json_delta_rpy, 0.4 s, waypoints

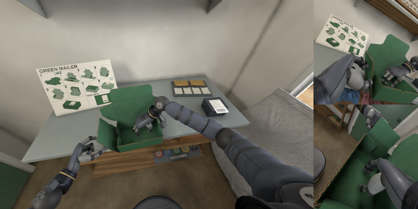R 485 4 857, 1 0 -100, -5 100 0, 40, tips 15 19 125, 24 74 125, 6 74 125, -10 40 67, -21 39 60. L 406 200 932, 46 -83 -32, -88 -37 -30, 38, tips 15 -20 125, 24 -73 125, 6 -73 126, -10 -40 66, -22 -39 60. Base. Camera 128 -13 1428, 70 -11 -70, -16 -99 0

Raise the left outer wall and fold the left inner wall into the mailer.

{"right": {"position": {"x": 0.3, "y": -1.3, "z": -10.9}, "rotation": {"roll": 0.1, "pitch": 0.3, "yaw": 0.0}, "grip": 0.43, "thumb": {"thumb_x": -1.0, "thumb_y": 0.7, "thumb_z": 0.1}, "index": {"index_x": 0.0, "index_y": 3.5, "index_z": 0.3}, "middle": {"middle_x": 0.0, "middle_y": -0.2, "middle_z": 0.1}, "ring": {"ring_x": 0.0, "ring_y": 0.0, "ring_z": 0.5}, "little": {"little_x": 0.3, "little_y": 0.0, "little_z": 0.2}}, "left": {"position": {"x": 18.7, "y": -29.6, "z": 16.2}, "rotation": {"roll": 15.8, "pitch": -3.0, "yaw": -17.9}, "grip": 0.40, "thumb": {"thumb_x": 0.1, "thumb_y": 0.0, "thumb_z": 0.0}, "index": {"index_x": 0.3, "index_y": -0.4, "index_z": 0.1}, "middle": {"middle_x": 0.0, "middle_y": -0.2, "middle_z": 0.0}, "ring": {"ring_x": 0.0, "ring_y": 0.0, "ring_z": 0.1}, "little": {"little_x": 0.2, "little_y": 0.0, "little_z": 0.1}}}
